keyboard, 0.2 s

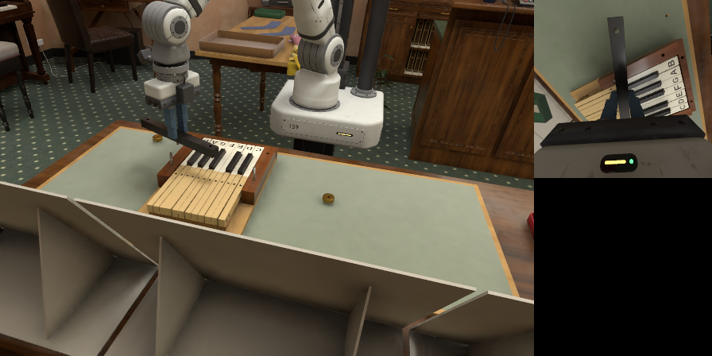R -180 384 755, 0 100 1, 58 -1 81, 19. Base. Camera 529, 2 55 83, 100 -4 0

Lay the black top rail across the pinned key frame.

> d42 f2 s18 q12 x19
